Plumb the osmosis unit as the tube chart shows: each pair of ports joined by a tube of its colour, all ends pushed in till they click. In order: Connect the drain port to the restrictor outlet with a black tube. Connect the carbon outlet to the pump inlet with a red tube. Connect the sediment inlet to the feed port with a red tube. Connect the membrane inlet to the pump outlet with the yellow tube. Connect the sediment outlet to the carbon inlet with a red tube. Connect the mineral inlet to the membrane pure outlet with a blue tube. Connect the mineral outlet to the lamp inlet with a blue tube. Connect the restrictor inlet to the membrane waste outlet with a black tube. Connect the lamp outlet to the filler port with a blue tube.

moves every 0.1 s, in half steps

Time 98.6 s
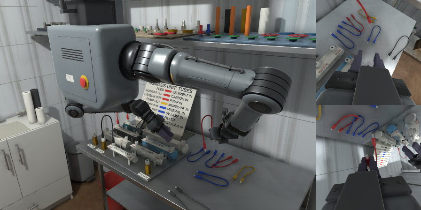C521 R556639512488554583402505482012e563548397 L510650528569569480472500404037e386615559

R418494553558478469500e518556547
R431494544551484471500
R456496530534492479500
R475500515518496489500
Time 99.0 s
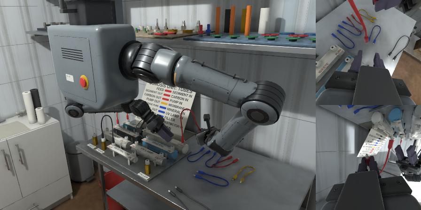C521 R544637520486527595407529478012e566559406 L510650528569569480472500404037e386615559

R491500504
hold
hold
hold
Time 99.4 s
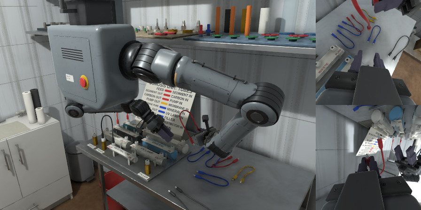C521 R543637521486526595407530478012e566561407 L510650528569569480472500404037e386615559

hold
hold
hold
hold
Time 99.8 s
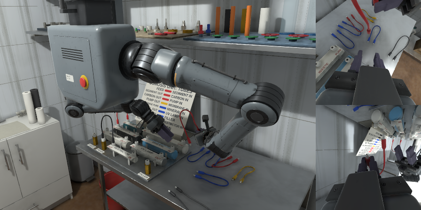C521 R543637521486526595407530478012e566561407 L510650528569569480472500404037e386615559

hold
hold
hold
hold
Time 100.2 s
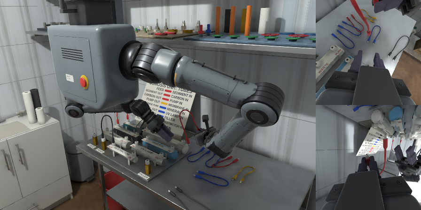C521 R543637521486526595407530478012e566561407 L510650528569569480472500404037e386615559

hold
hold
hold
hold
hold
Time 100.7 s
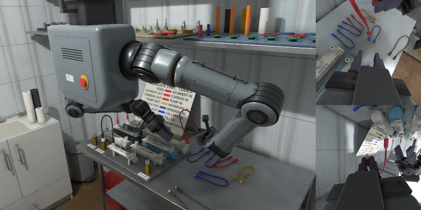C521 R543637521486526595407530478012e566561407 L510650528569569480472500404037e386615559

L504500499
L510500500498502499500
L526498498492502494500
L540500496490502492500
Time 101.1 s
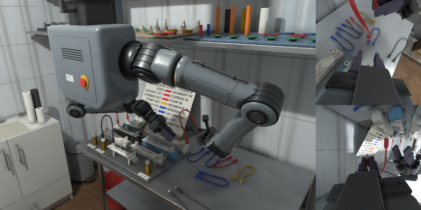C521 R543637521486526595407530478012e566561407 L514650527571567477471497404037e388616559

L552502493487502491500
L558502492487502491500
L553508491490502492500
L543512491494502493500
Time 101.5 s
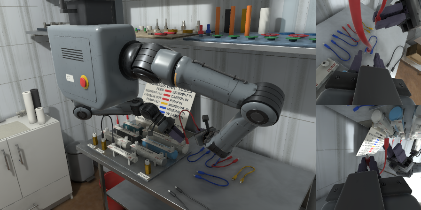C521 R543637521486526595407530478012e566561407 L526651526574560470469491405037e397617557

L529514493
L519512493500500500464
L511508495
L506504499
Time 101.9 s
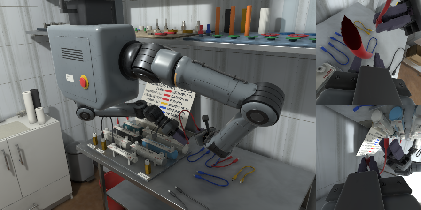C521 R543637521486526595407530478012e566561407 L530653524575559470469491405034e401618555

hold
hold
L500500500
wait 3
R500500500500500500510
R500500500500500500509
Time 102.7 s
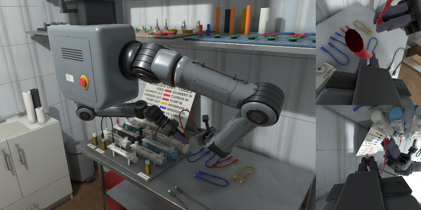C521 R543637521486526595407530478012e566561407 L530653524575559470469491405013e401618555

hold
hold
hold
hold
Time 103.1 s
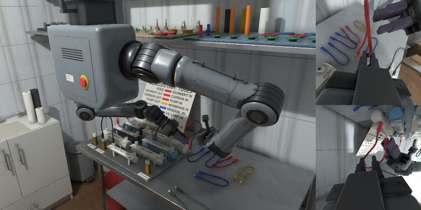C521 R543637521486526595407530478022e566561407 L530653524575559470469491405013e401618555

R500500498
R500498494
R502496483
R504492468
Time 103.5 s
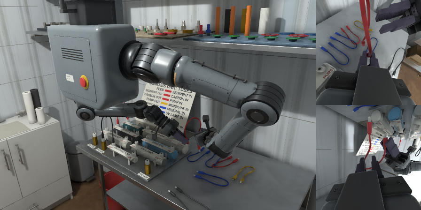C521 R543637518486526595407530478021e565560406 L530653524575559470469491405013e402618555

R508488457498502509500 L500496498
R511490452493504522500 L501492498501500504500
R511494460487506538500 L502486500504498507500
R510498475479508557500 L504478501509498510500
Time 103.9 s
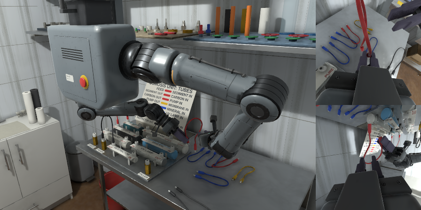C521 R545635509483530594402507480021e563553398 L530651524573563472470492405013e403618556

R507504488474512568515 L504474499509500512500
R510506498470516571500 L506474499509500512500
R509508502468518572500 L504474499510500514500
R507508502466520572500 L503472497508500515500
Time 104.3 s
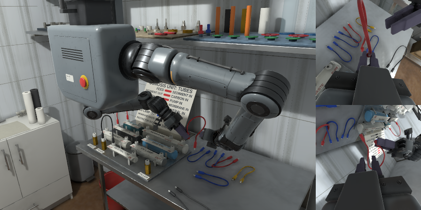C521 R547636508475539588412452497028e562550397 L531645524566571477471496405013e410617557

R509508502466522570500 L504472499508498515500
R509510502463524569500 L503474497510498514500
R506510500461526567500 L503476497509500512500
R506508500461526565500 L504478499507500511500
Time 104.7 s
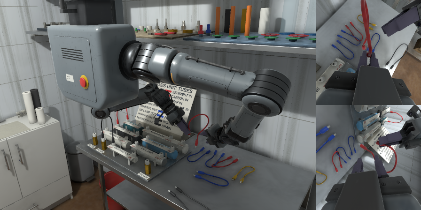C521 R549638508468549581450419529036e563550398 L531640523559579482472499404013e420616555

R508508500460528563500 L504484499504500507500
R509508502458530562500 L502492500503500503500
R507508502455532561500e513496519 L500498500
R507508502455534559500
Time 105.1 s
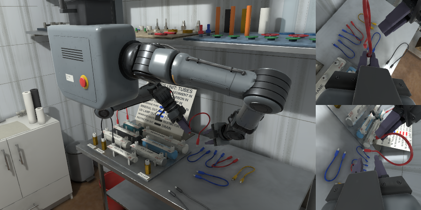C521 R550640509461557572499421562036e565550401 L532638523557580484472501404013e425615553

R508506500454536557500
R506508499452538555500
R506508500451538553500
R508508500451540551500
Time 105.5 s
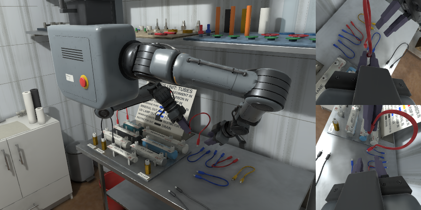C521 R552642509455564562546457577036e567550405 L532638523557580483472500404013e425615553

R508508500452538547500
R506506500454536540500
R504504501464528530500
R504502501478518518500
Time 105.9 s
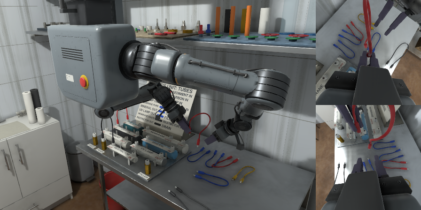C521 R553643509451569554571496570036e569552410 L532638523557580483472500404013e425615553

R502502500490508509500
hold
hold
R499502502498500500500
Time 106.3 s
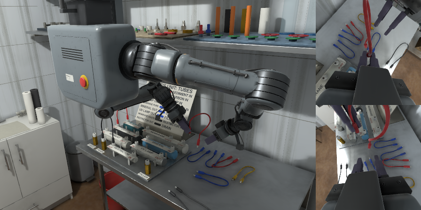C521 R553643509451569553573500569036e569552411 L532638523557580483472500404013e425615553

R496506509496500501500
R489510521490498500500
R482516533482498500500
R476524543478498501500e523512575
